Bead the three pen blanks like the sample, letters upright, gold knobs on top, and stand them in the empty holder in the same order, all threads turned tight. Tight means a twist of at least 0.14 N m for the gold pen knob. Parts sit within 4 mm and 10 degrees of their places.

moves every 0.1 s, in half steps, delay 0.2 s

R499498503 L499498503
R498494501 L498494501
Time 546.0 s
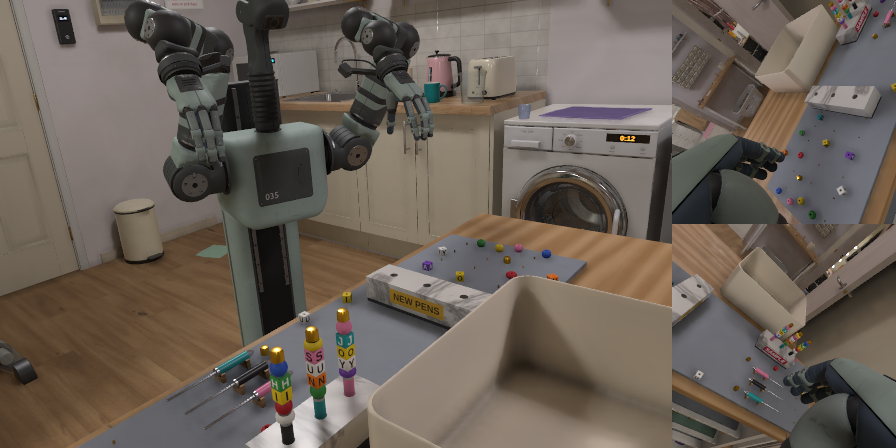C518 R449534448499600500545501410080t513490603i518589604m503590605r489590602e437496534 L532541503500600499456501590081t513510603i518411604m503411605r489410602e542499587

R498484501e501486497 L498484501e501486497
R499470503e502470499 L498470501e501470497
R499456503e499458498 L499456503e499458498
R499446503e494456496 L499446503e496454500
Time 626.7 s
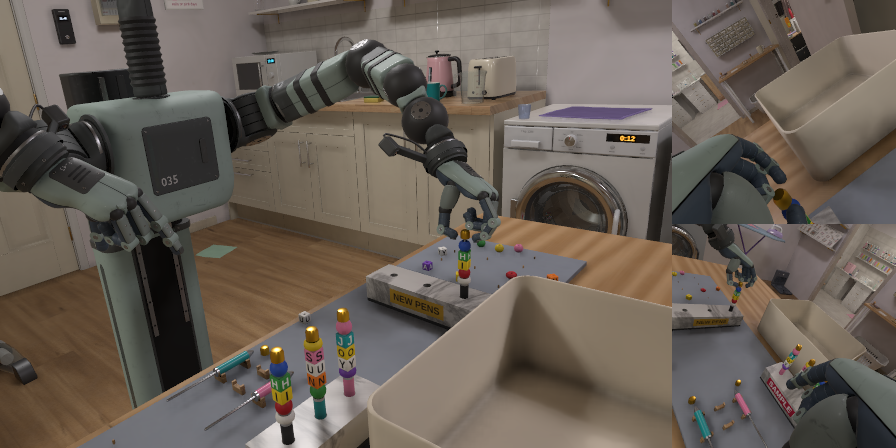C518 R441547385511594533595500468061t513489603i513589604m505536563r492534555e349510401 L540566417482593469428509569013t514478590i514443591m505463562r492466555e516509516

R579530526511508495500t500514501i500486501 L498498505505456502500
R599538530514510493500t500512500i500488500e568502476 L501498506506448504500
R610544534514512491500t500509500i500489500 L501498506506444504500
R612544535514514491500t500509500i500490500 L501498506508442503500
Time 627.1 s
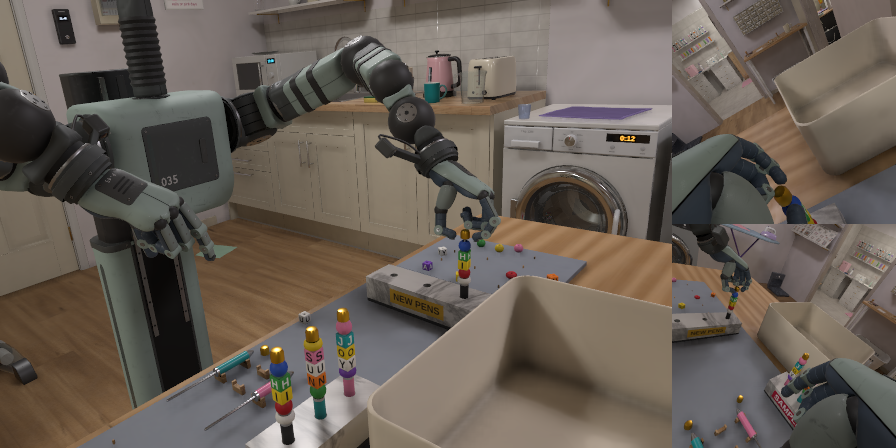C518 R453552389515592537593500464042t513501605i513576605m505536563r492534555e354509399 L540566417488594468414506550013t514478590i514443591m505463562r492466555e514507513

R612542535515512490500t500510500i500490500 L498498505508442503500
R612544535514512489500t500510500i500495500 L496498506507442501500
R612544535514514489500t499500500i500499500 L499500507508444503500
R613544537515514490500t500502499i500494499m500500499r500500499 L499500507506446504500
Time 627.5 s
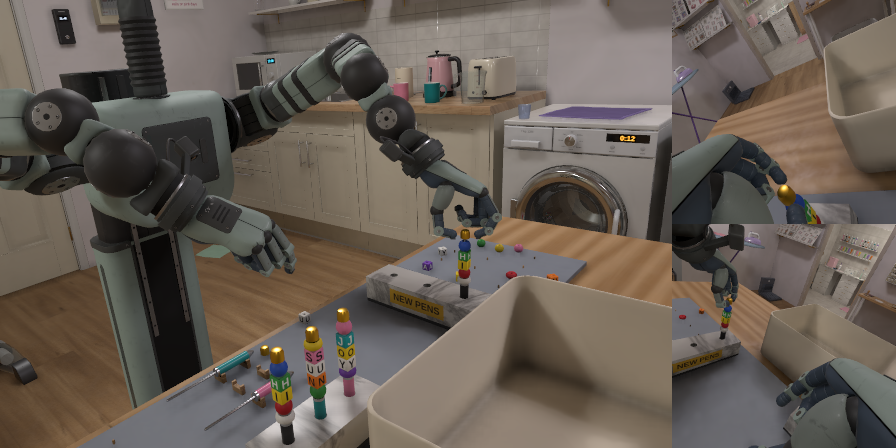C518 R478561396523586546590499456025t513512605i513563605m505536563r492534555e372510394 L540566418499595469401502510013t514478590i514443591m505463562r492466555e506505500

R613544537514512491500t500500499i500498500m500501500r500499500e606544502 L498500505505458502500
R613544537514512491500t500501500i499500500r500499500 L498498505504472500500e438526445
R612544535513514489500t500505500i500497500m500500499r500500499 L498498505502484499500
R612544535513514489500t500501500i499500500m500499500r500501500
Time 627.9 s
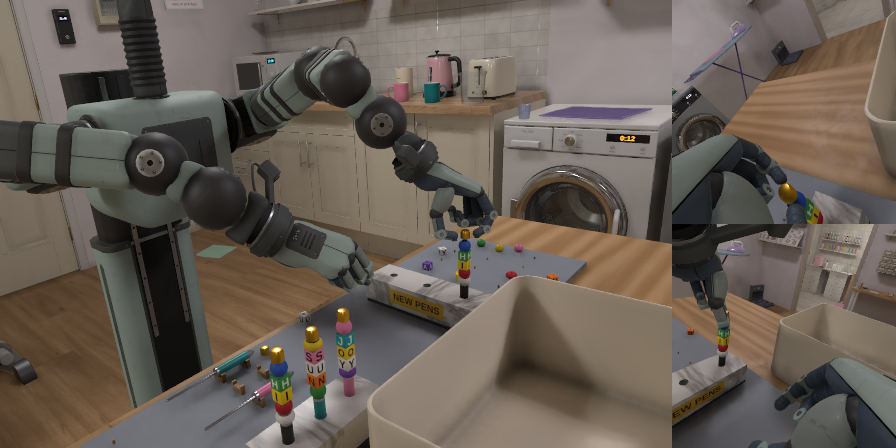C518 R502571404533579552586499448020t513515604i513560605m505537562r492534555e392516394 L540566418506597475403500476013t514478590i514443591m505463562r492466555e493510485

R610542534514512491500t500501500i500499500
R602540533514510491500t500501500i500501500m500500501r500500501
R577530525510510493500i500501500
R550520516505508496500
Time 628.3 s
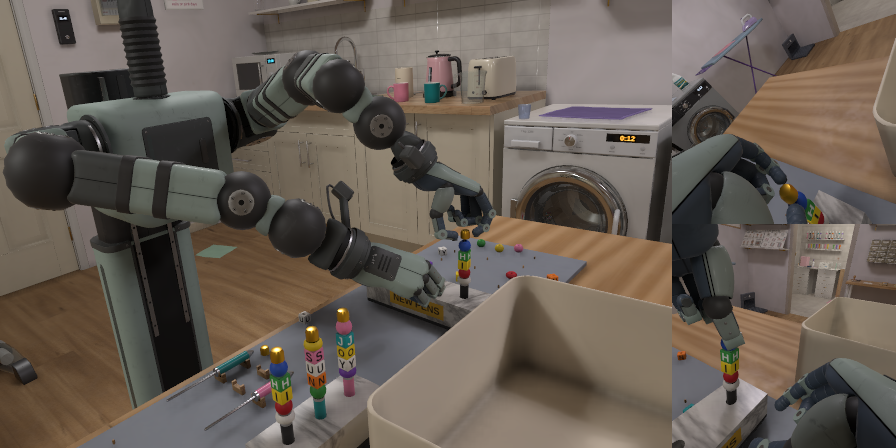C518 R526580411542571557581500441018t513517604i512560605m505536562r492534555e414527400 L540566419508597475404500471013t514478590i514443591m505463562r492466555e488511481

R524508508
hold
hold
hold
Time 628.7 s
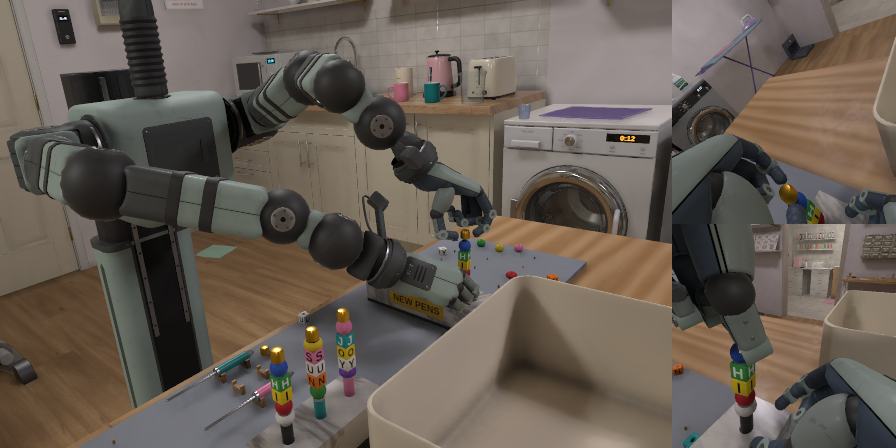C518 R536584415546567558578500438018t513518604i513561605m505536563r492534556e425533406 L540566419508597475404500471013t514478590i514443591m505463562r492466555e488511481

R498498501502500499500
hold
L498498505
hold
hold
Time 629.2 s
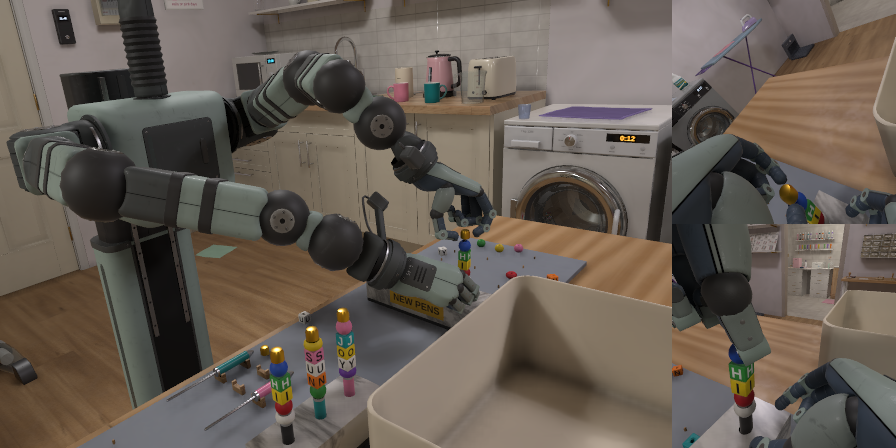C518 R536584414546567558578500438018t513518604i513561605m505536563r492534556e424533406 L540566419508597475404500471013t514478590i514443591m505463562r492466555e488511481

hold
R507504514 L498500505
R515508526
R517508530
R513504523
R506500513
